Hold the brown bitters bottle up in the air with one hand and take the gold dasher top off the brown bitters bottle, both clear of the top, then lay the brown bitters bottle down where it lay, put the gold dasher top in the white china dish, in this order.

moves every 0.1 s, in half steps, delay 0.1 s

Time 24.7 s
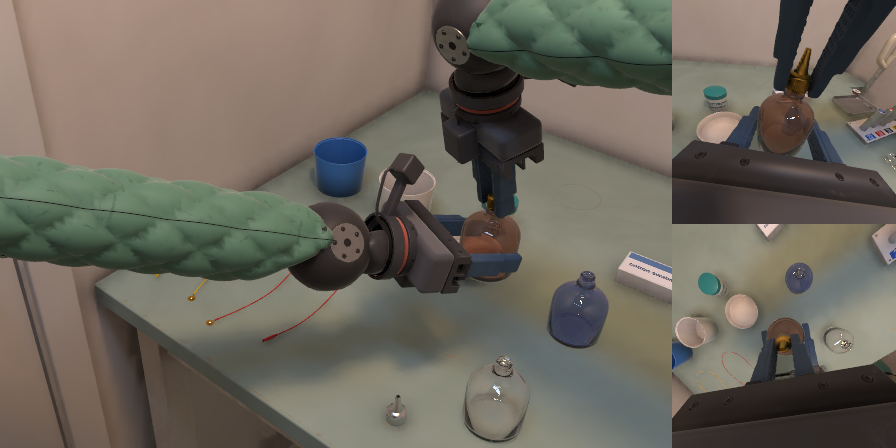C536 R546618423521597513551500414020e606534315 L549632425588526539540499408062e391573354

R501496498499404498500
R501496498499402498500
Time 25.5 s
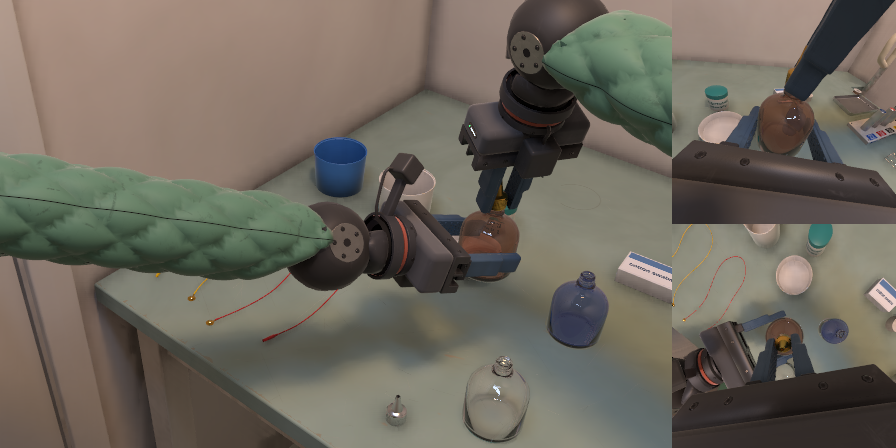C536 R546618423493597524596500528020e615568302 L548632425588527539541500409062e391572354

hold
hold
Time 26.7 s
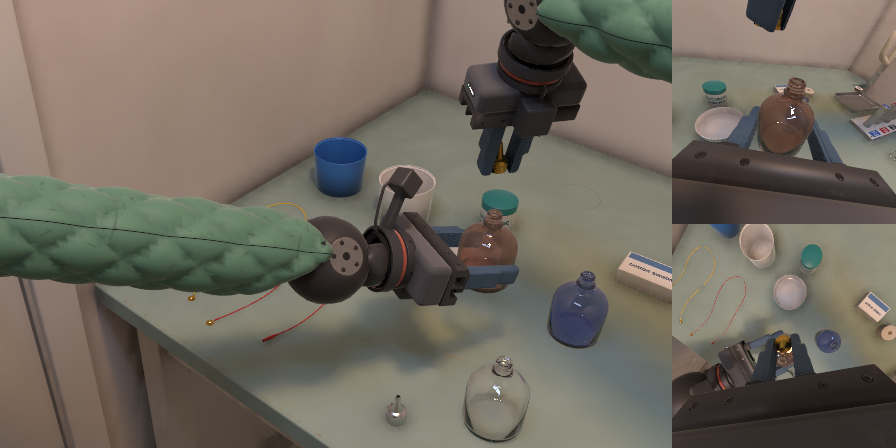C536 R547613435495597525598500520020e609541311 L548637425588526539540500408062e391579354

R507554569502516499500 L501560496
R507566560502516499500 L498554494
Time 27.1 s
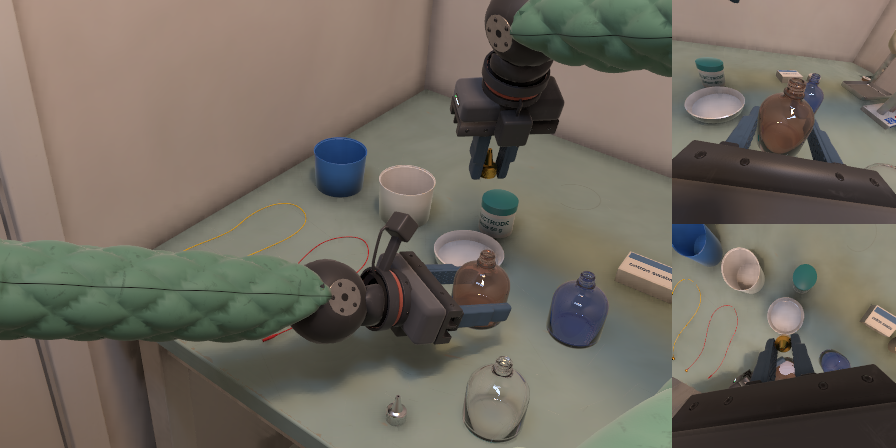C536 R549626451498597525600500508020e598529327 L548651425588526539540500408062e391595351

R503566524502506499500 L500516494
R502544514 L498504494
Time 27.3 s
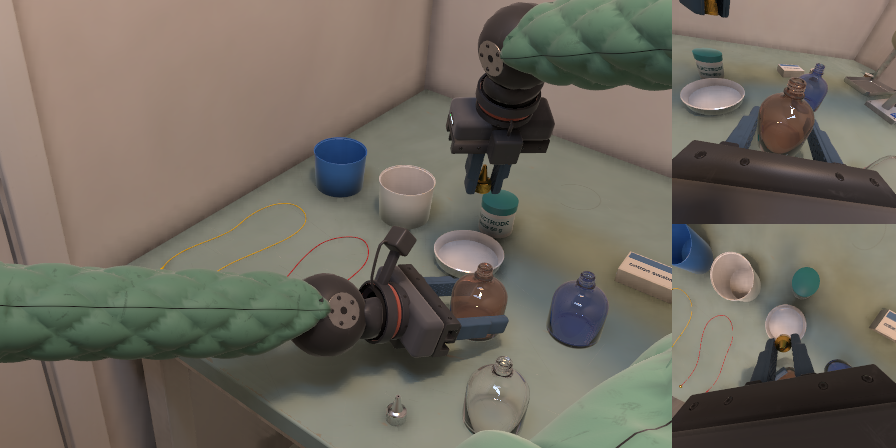C536 R549635455499597525600500505020e594530332 L548655425588526539540500408062e392600349

R501518502500502500500
hold
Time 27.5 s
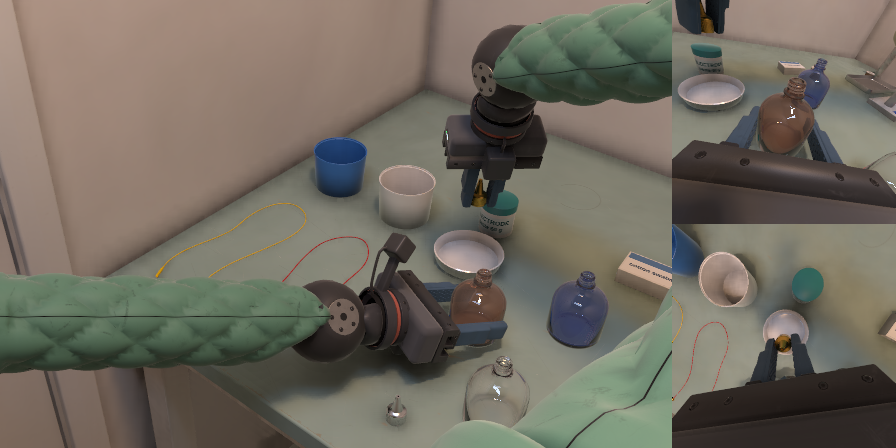C536 R549641457499597526600500504020e592530336 L548657425588526539540500408062e392602349

hold
L501494496
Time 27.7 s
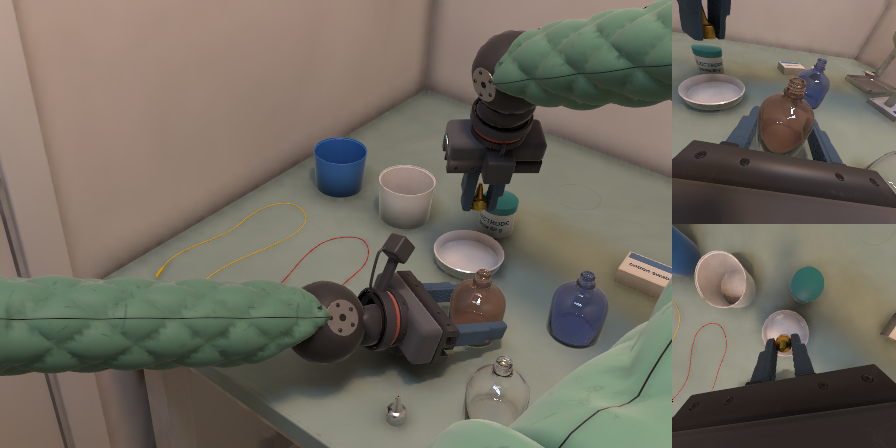C536 R549641457499597526600500503020e592531336 L548657425588526539540500409062e391603349

L501494496500500500528
R499496498 L499494496
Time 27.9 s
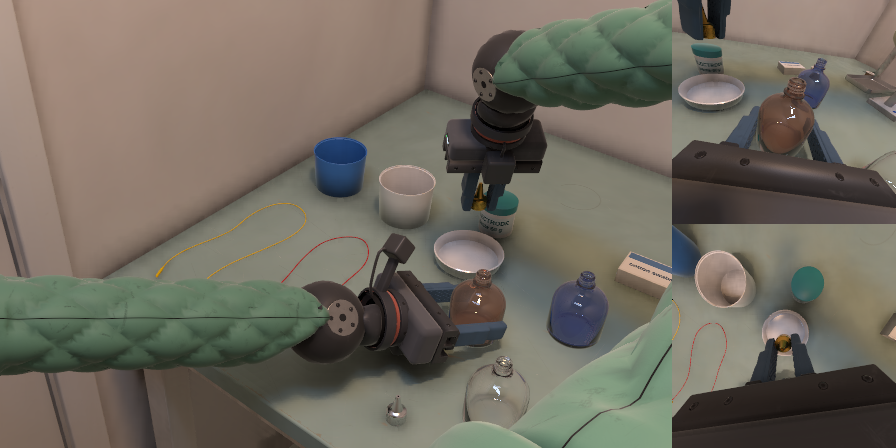C536 R549641457499597526600500503020e592531336 L548657424588526539540500408062e392603349

hold
hold
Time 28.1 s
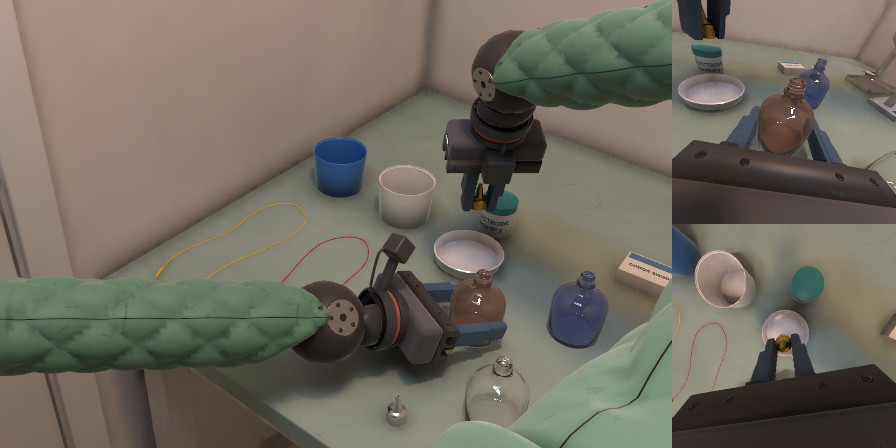C536 R549641457499597526600500503020e591531336 L548657425588526539540500408071e391603349

L498490494
L488480489501500502500
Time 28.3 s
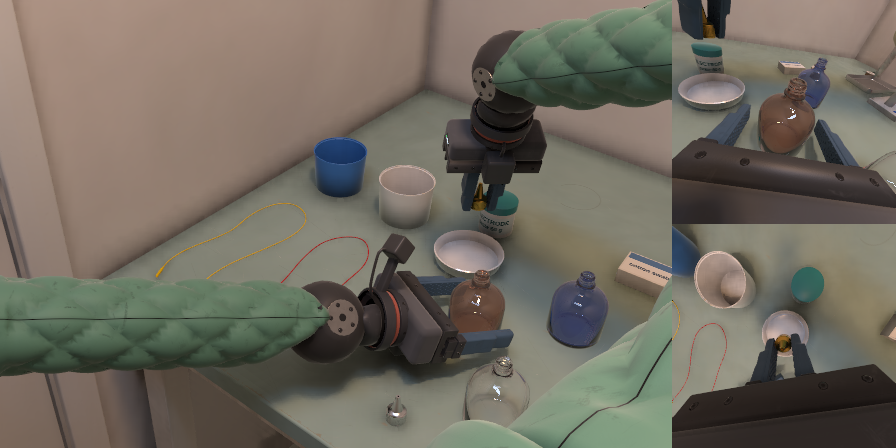C536 R549641458499597525600500503020e591531336 L548657425588526539540500408090e391603349

R499496496 L475468484498502507500
R498506494 L467458480495504512500
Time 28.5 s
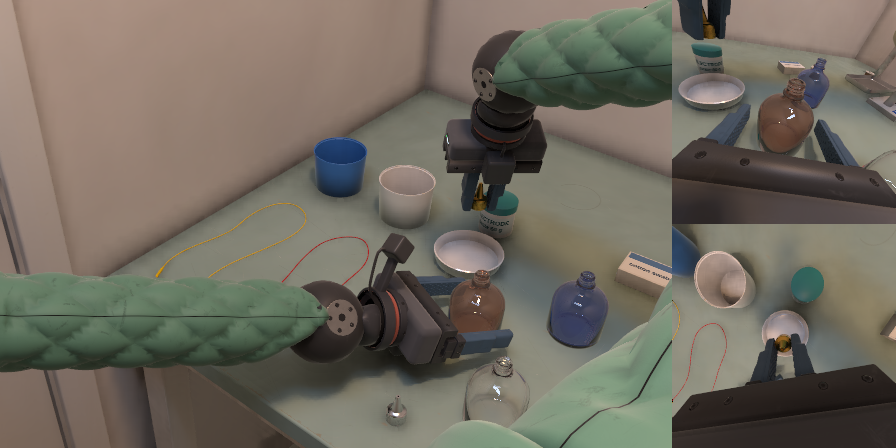C536 R549641457499597525600500503020e591531336 L547656424588527539540500409090e391599350

R498518494 L465454479494504516500
R498530494 L468450474493504519500
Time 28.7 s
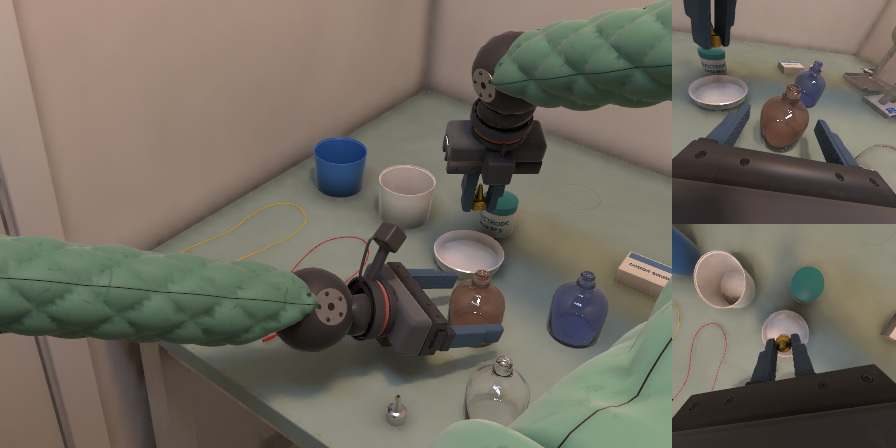C536 R549642457499597525600500503020e591531336 L544652423588531537539500408090e388587353

R498544494 L475432465495508520500
R498556492 L485418454500514521500
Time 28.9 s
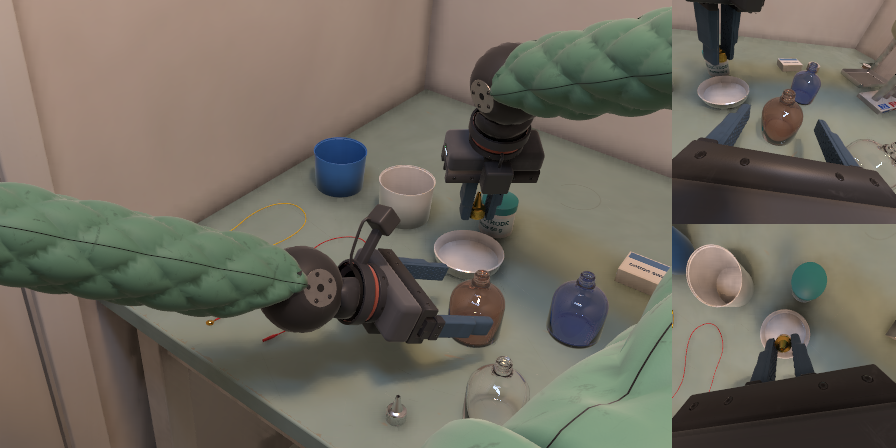C536 R549646457499597525600500503020e591532338 L540648420586537536538500408090e388570355

R498554494 L494408450503516518500
R499544496 L500408448504516515500
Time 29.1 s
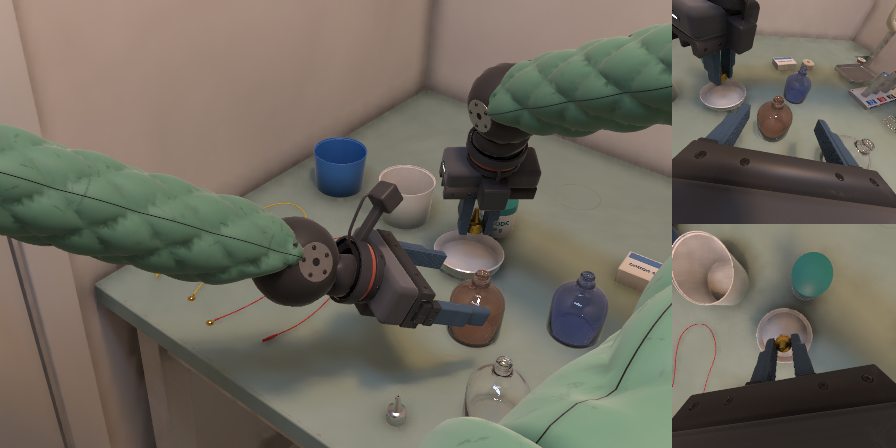C536 R549652457499597525600500503020e589533340 L538640416584543532534503406090e389554354

R499534496 L504420455505516511500
R499526496 L503438466504512507500
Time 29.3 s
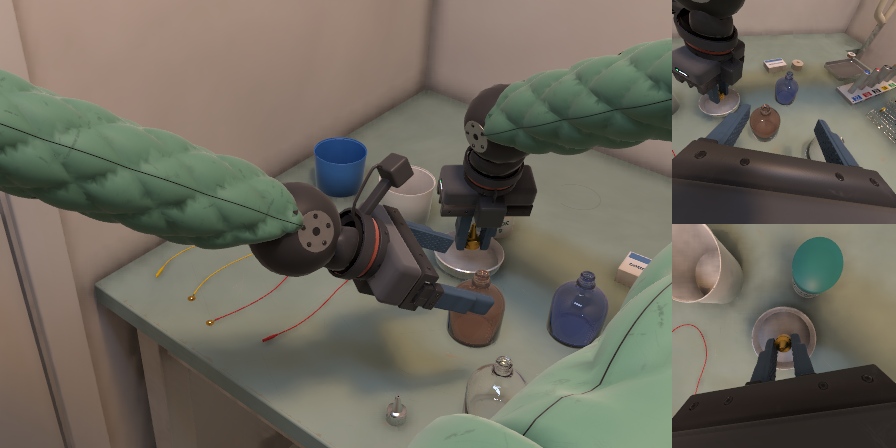C536 R549658457499597525600500503020e588535342 L538630411583548528529506404090e389542353

R499516496 L501466481501506504500
R497506497 L501486489
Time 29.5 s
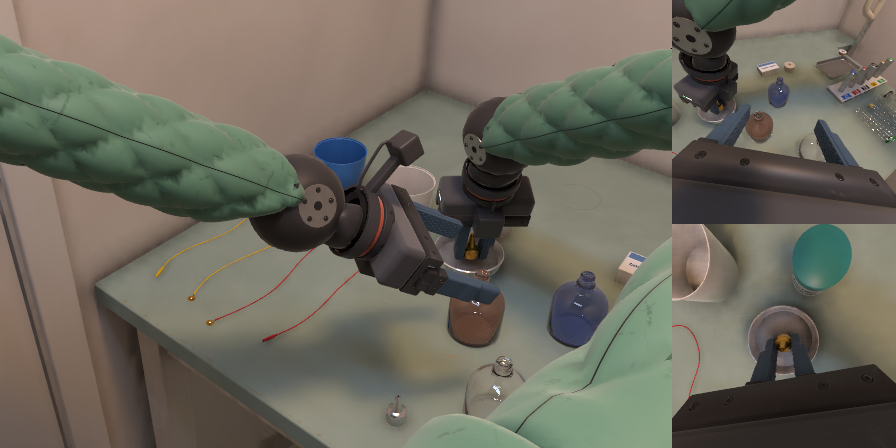C536 R549661457499597525600500503020e587536343 L538624408583549525524509403090e389535351

hold
R499498496
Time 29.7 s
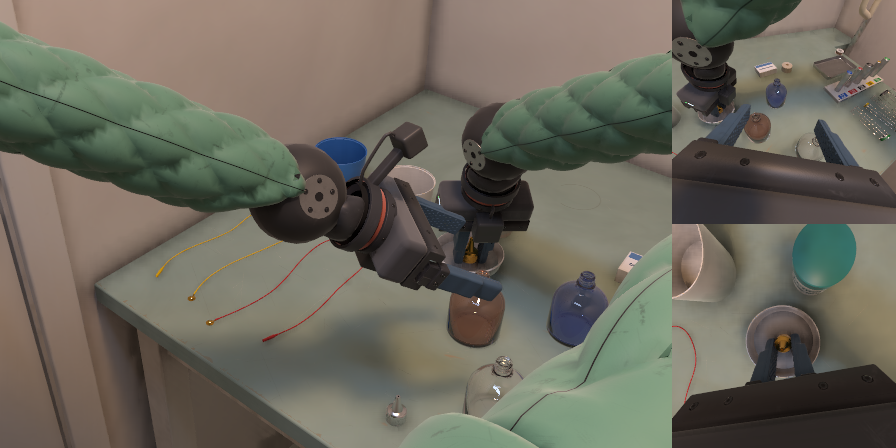C536 R549662457499597525600500503020e587536343 L539623407583550524523508403090e389534351

hold
hold
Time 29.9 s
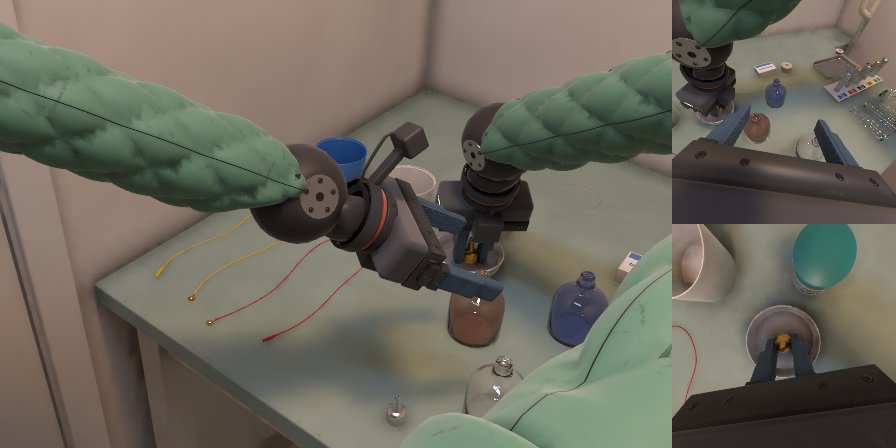C536 R549662457499597526600500503020e587536344 L539623407583550524523508403090e389534351

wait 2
L499496498
hold
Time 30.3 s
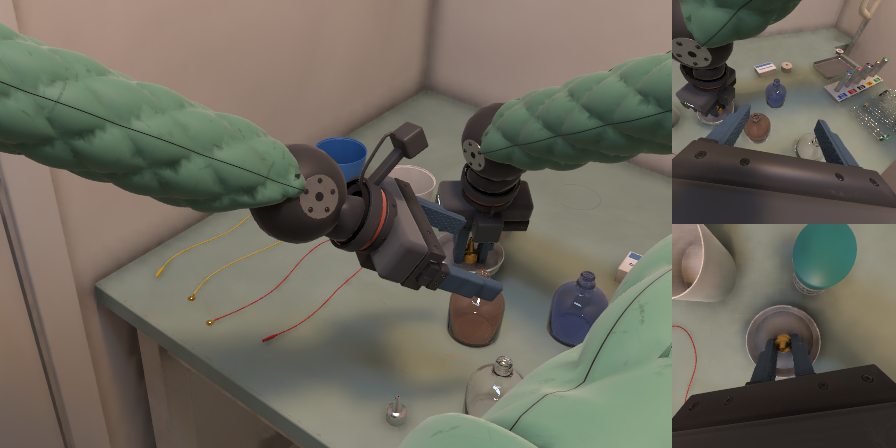C536 R549662457499597526600500503020e587537344 L539623407583550524523508403090e389534351

hold
R499496496
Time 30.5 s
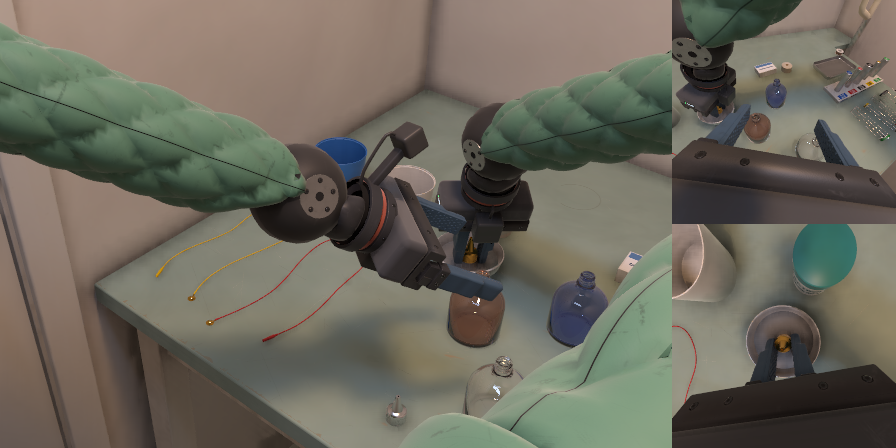C536 R549662457499597525600500503020e587537344 L539623407583550524523508403090e389534351

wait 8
R499496496500500500515
hold
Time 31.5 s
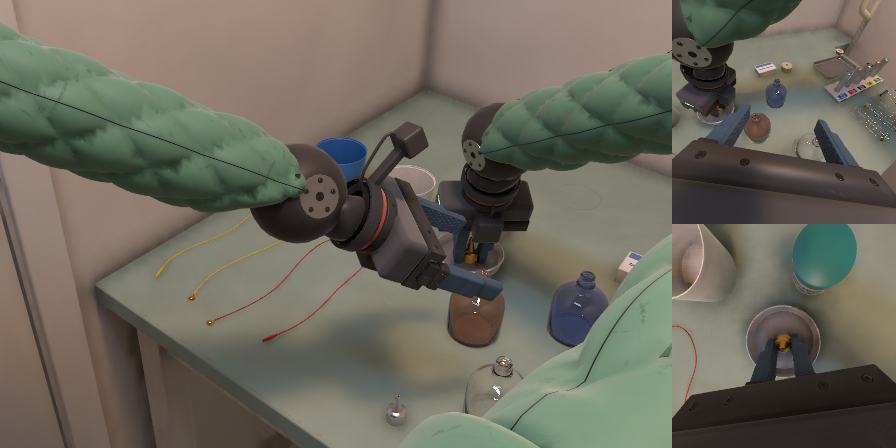C536 R549662457499597526600500503020e587536343 L539623407583550524523508403090e389534351

hold
hold
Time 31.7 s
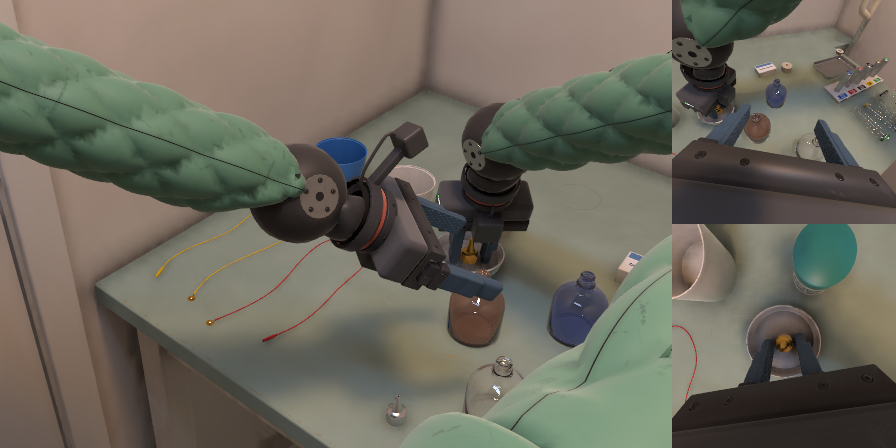C536 R549662457499597526600500503035e587537343 L539623407583550524523508403090e389534351

R499490496
R499474498
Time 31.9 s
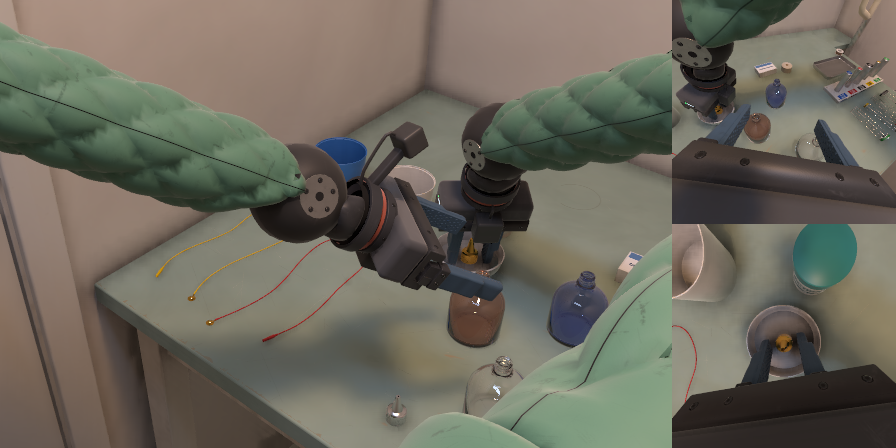C536 R549662457499597525600500503035e587537343 L539623407583550524523508403090e389534351

R499452498
R499426496 L499496496
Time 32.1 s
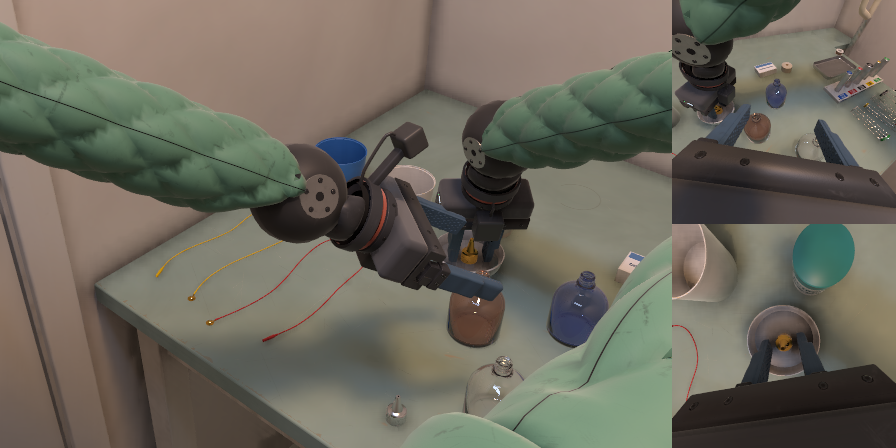C536 R549661457499597525600500503035e588536343 L539623407583550524523508403090e389534351

R498410494
R499404490
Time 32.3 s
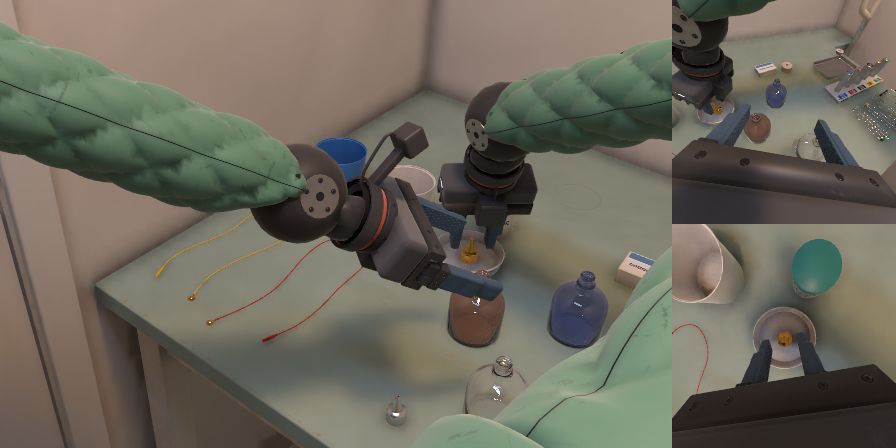C536 R549654457499597526600500503035e590534340 L539623407583550524523508403090e389534351

R498402480
R497410459
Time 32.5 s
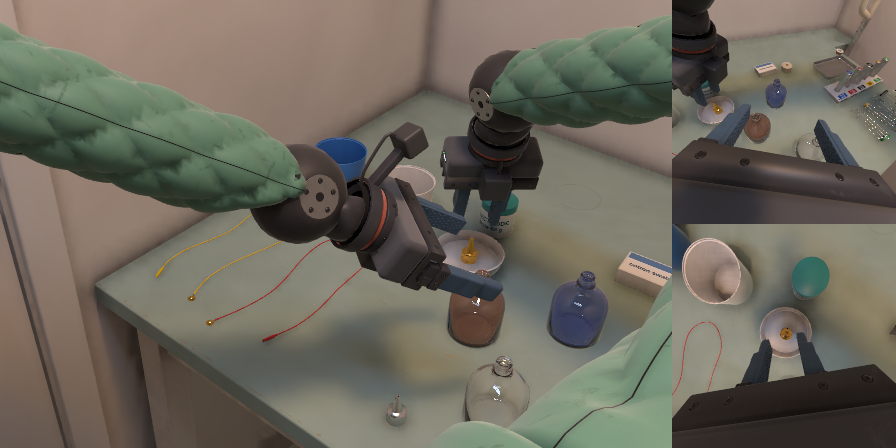C536 R549644456499597526600500503035e592532336 L539623407583550524523508403090e389534351

R492420444
R493438446
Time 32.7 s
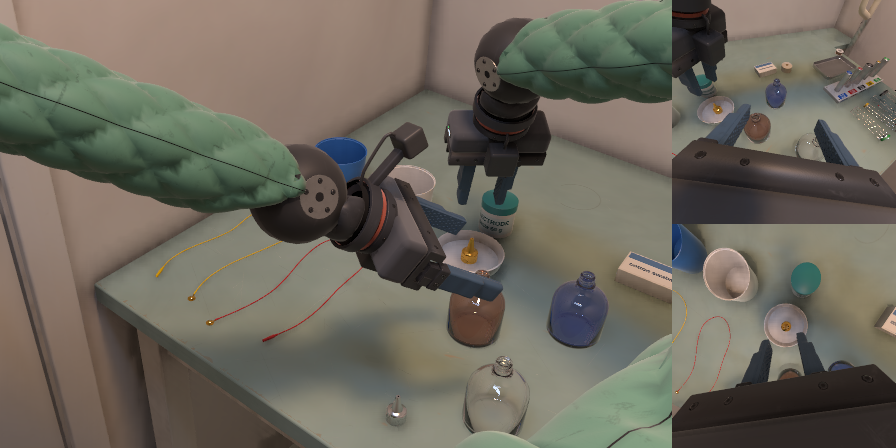C536 R549634453499597526600500503035e596531330 L539623407583550524523508403090e389534351

R496456457
R497478476
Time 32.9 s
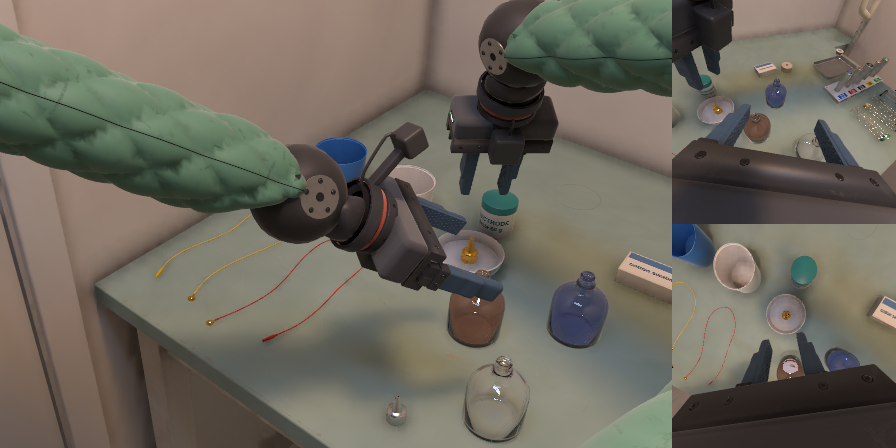C536 R548628447499597526600500503035e600532324 L539623407583550524523508403090e389535351

R497492490
L498496499
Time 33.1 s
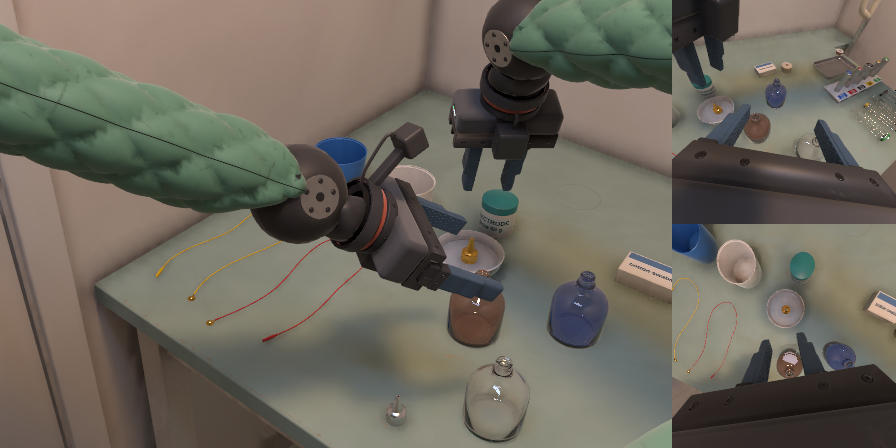C536 R547625444499597526600500503035e602532321 L539623407583550524523508403090e389535351

R499496496
hold
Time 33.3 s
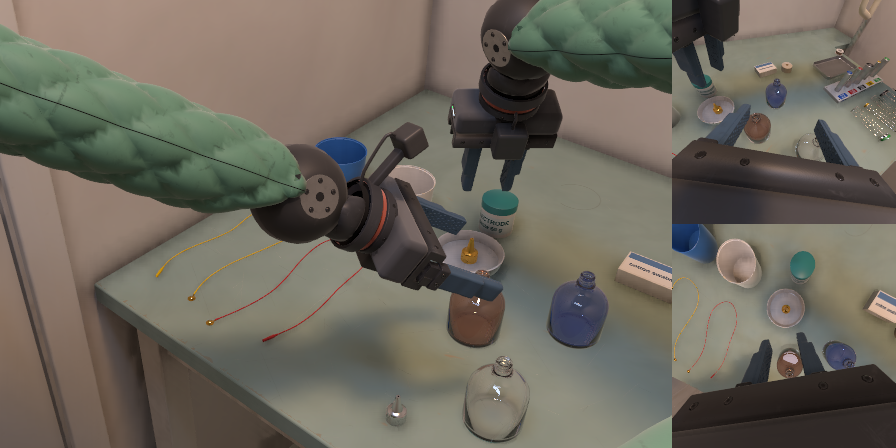C536 R547625445499597526600500503035e602532322 L539623407583550524523508403090e389535351

hold
R500494494
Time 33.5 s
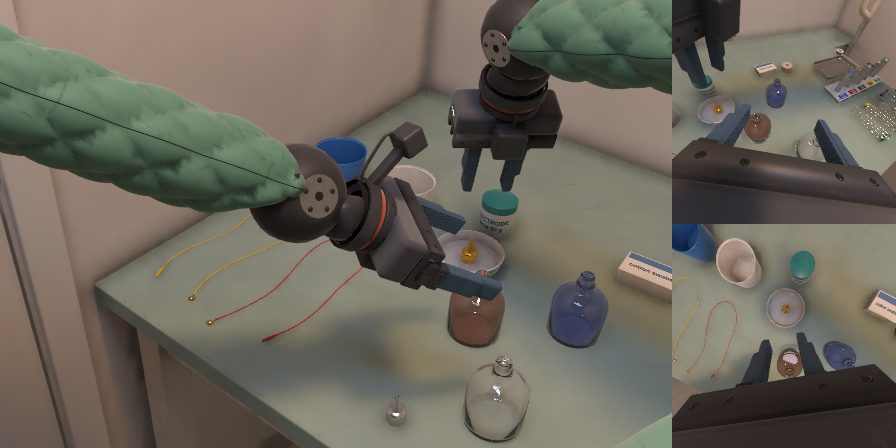C536 R547625444499597525600500503035e602532321 L539623407583550524523508403090e389535351

R500494494
hold
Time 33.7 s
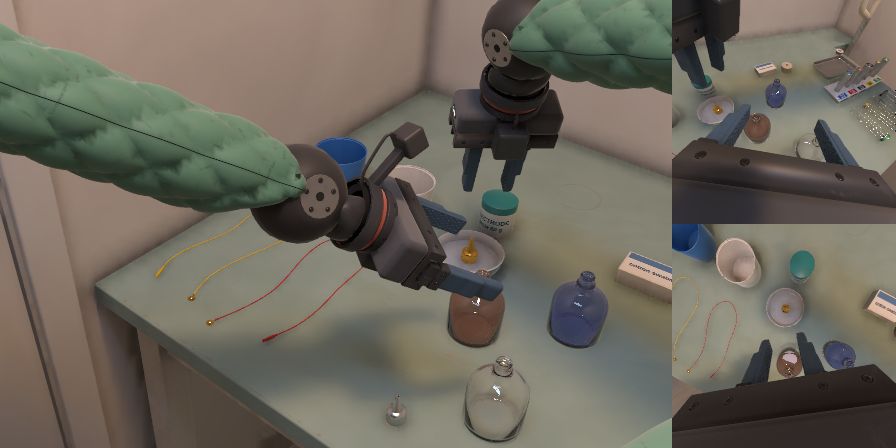C536 R548625444499597526600500503035e602532321 L539623407583550524523508403090e389535351

hold
L499496496
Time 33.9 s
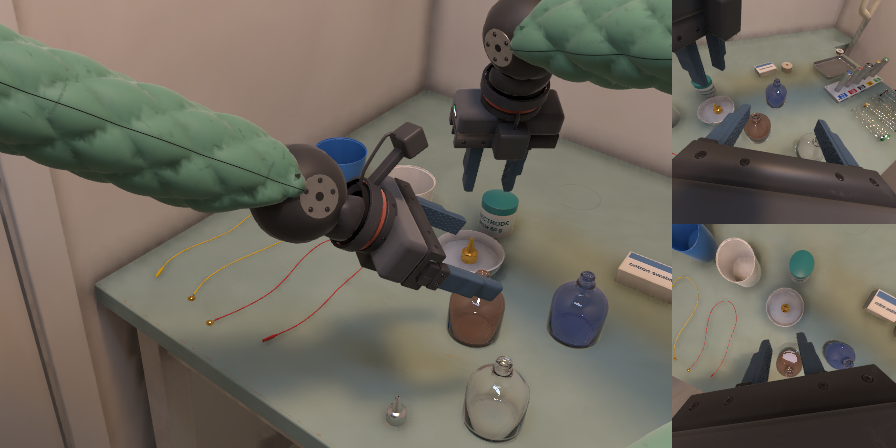C536 R548625444499597525600500503035e602533321 L539623407583550524523508403090e389535351

hold
hold
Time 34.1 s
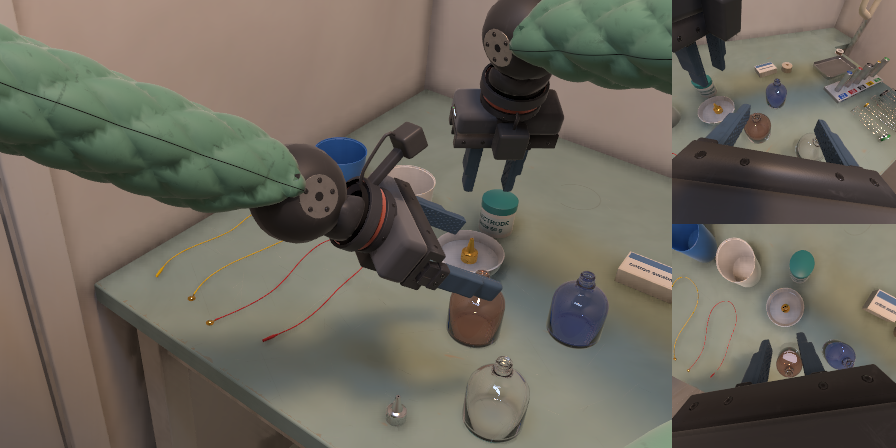C536 R548625444499597525600500503035e602533321 L539623407583550524523508403090e389535351

hold
hold
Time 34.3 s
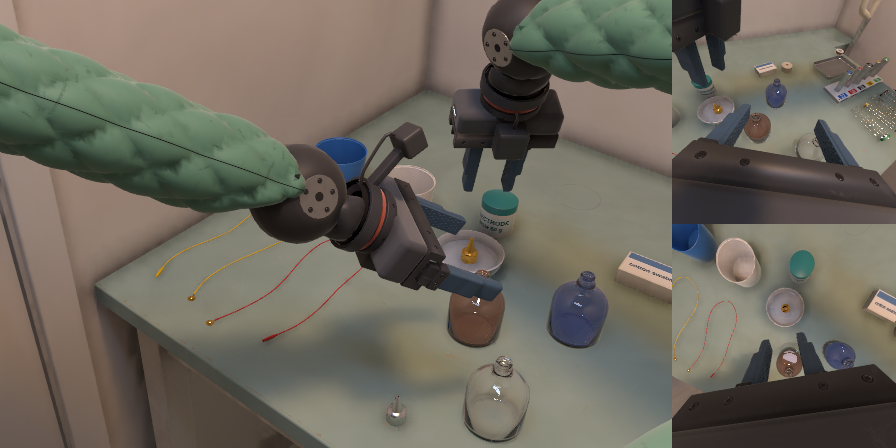C536 R548625444499597525600500503035e602533321 L539623407583550524523508403090e389535351

hold
hold
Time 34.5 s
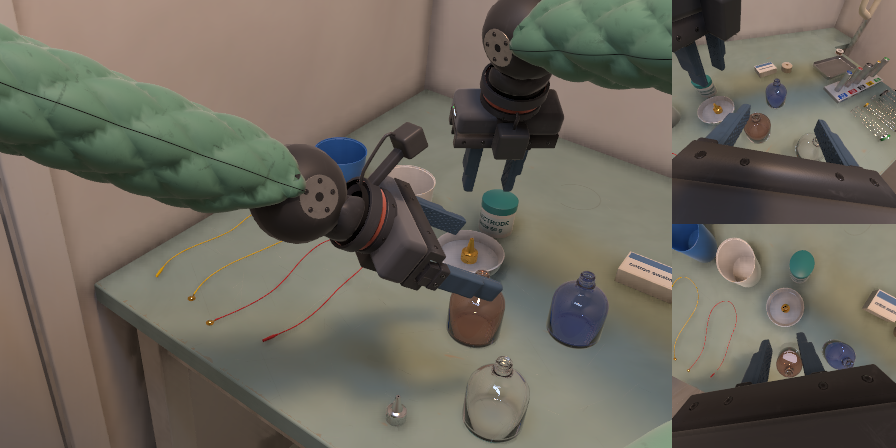C536 R548625444499597525600500503035e602533321 L539623407583550524523508403090e389535351

done
